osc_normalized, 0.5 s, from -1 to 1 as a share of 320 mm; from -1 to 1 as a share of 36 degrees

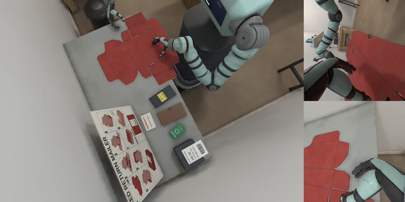R 551 -241 844, -39 82 -42, 70 -4 -72, 50, tips 13 7 105, 17 70 105, 3 70 105. L 420 -1 834, 57 -2 -82, -6 100 -6, 67, tips 13 -1 106, 18 -80 107, 4 -81 105. Base. Camera 660 413 1772, -8 -16 -98, -90 44 0

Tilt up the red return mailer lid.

[0.086, 0.014, 0.010, 0.282, 0.232, -0.240, -0.16, 0.000, -0.001, 0.001, 0.001, 0.001, 0.001, 0.000, -0.008, -0.001, -0.164, -0.171, -0.021, 0.145, -0.244, -0.017, -0.72, 0.000, 0.012, -0.002, 0.000, -0.002, -0.003, 0.001, 0.000, 0.000, 0.000, 0.000, 0.000]
